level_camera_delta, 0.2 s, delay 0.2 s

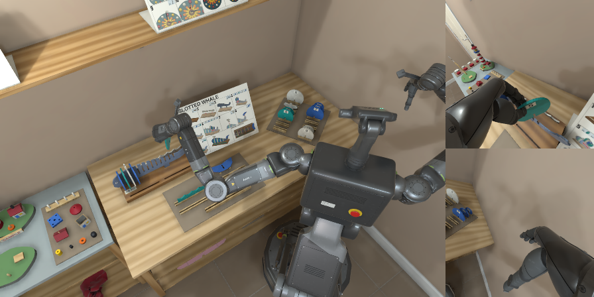R 724 902 944, 0 100 0, 37 0 93, 96, tips 15 -12 123, 21 106 124, 4 106 125, -13 107 122, -28 104 102. L -317 1066 925, -1 92 39, 100 1 0, 1, tips 15 -38 125, 24 -54 126, 7 -54 126, -10 -43 56, -22 -42 51. Base. Camera 1360, -4 79 62, 100 4 0

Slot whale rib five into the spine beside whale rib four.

R500500500500500500500t500500500 L388490443498454502499t502485494i498509497m499508496r500501501l500500501 B500500500
